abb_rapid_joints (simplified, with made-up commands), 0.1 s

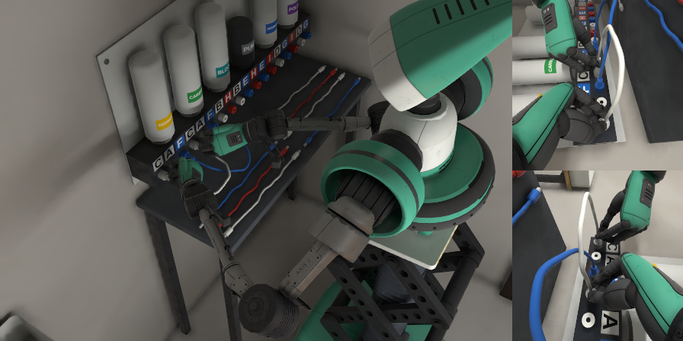R joints 31 14 -48 99 4 -39 -32, 563 67 135, 83 -5 -55, 20 96 20, 0, tips 17 39 126, 25 55 127, 6 50 123, -10 41 63, -22 39 57. L joints 20 56 -32 108 59 -19 -61, 564 207 136, 82 6 -56, -22 95 -21, 0, tips 16 -39 124, 25 -54 126, 6 -48 124, -10 -41 63, -22 -39 58. Torso joints 294. Base. Camera -211 905 1241, 40 -55 -73, -83 -56 -3
T_ROB_R: MoveAbsJ [31.1,13.7,-47.8,98.8,4.0,-38.6,-32.1], v10, fine, tool0;
T_ROB_R: g_MoveTo 0.0;
T_ROB_R: Set_thumb [16.7,39.3,125.5];
T_ROB_R: Set_index [25.0,54.9,126.9];
T_ROB_R: Set_middle [5.9,50.2,123.5];
T_ROB_R: Set_ring [-9.6,41.1,62.9];
T_ROB_R: Set_little [-21.6,39.4,57.4];
T_ROB_L: MoveAbsJ [20.2,56.2,-31.6,108.3,58.7,-18.6,-60.6], v10, fine, tool0;
T_ROB_L: g_MoveTo 0.0;
T_ROB_L: Set_thumb [15.5,-39.3,124.3];
T_ROB_L: Set_index [25.4,-54.2,126.2];
T_ROB_L: Set_middle [5.6,-48.5,123.5];
T_ROB_L: Set_ring [-10.0,-40.6,63.4];
T_ROB_L: Set_little [-21.7,-39.1,57.5];
Set_torso [293.9];
Set_base [0.0,0.0,0.0];

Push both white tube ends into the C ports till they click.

T_ROB_R: MoveAbsJ [32.2,13.3,-47.7,96.3,4.3,-37.2,-32.5], v100, fine, tool0;
T_ROB_R: Set_thumb [15.9,50.3,122.2];
T_ROB_R: Set_index [23.1,47.6,124.1];
T_ROB_R: Set_middle [5.7,50.6,124.0];
T_ROB_R: Set_ring [-9.7,40.9,62.2];
T_ROB_R: Set_little [-21.4,39.4,57.5];
T_ROB_L: MoveAbsJ [22.3,55.4,-33.4,105.8,60.4,-17.9,-62.7], v100, fine, tool0;
T_ROB_L: Set_thumb [15.9,-47.1,121.9];
T_ROB_L: Set_index [22.3,-46.6,124.0];
T_ROB_L: Set_middle [6.3,-47.7,123.0];
T_ROB_L: Set_ring [-10.1,-40.2,63.0];
T_ROB_L: Set_little [-21.4,-39.1,57.5];
Set_base [-0.2,0.0,0.0];
